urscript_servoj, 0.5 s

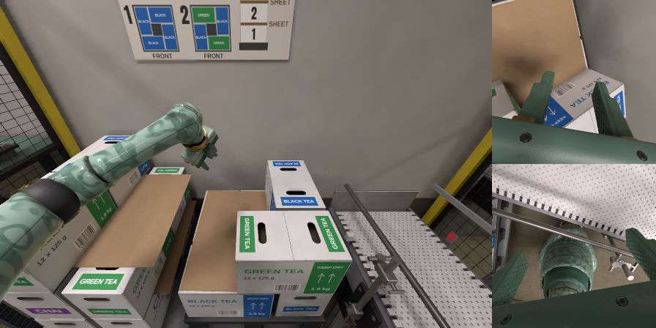R joints 51 137 -35 132 -81 90 -158, 273 -449 742, -1 1 -100, -65 -76 0, 110. L joints 82 45 -55 94 84 -104 -31, 668 295 667, 55 6 -83, 82 -23 53, 44. Torso joints 223. Base. Head 17 33. Camera 203 26 996, 80 25 -55, 29 -96 0
servoj([0.8882, 2.3900, -0.6194, 2.3002, -1.4207, 1.5757, -2.7579]) # right
rq_move(0) # right
servoj([1.4316, 0.7814, -0.9612, 1.6418, 1.4601, -1.8217, -0.5413]) # left
rq_move(154) # left
set_torso([0.223])
set_base([0.000, 0.000, 0.0000])
set_head([0.2982, 0.5802])

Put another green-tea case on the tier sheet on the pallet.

servoj([0.8906, 2.3909, -0.6231, 2.3001, -1.4213, 1.5744, -2.7600]) # right
servoj([1.4325, 0.7821, -0.9613, 1.6452, 1.4618, -1.8242, -0.5383]) # left
set_base([-0.046, 0.063, 0.2941])
set_head([0.2966, 0.5772])
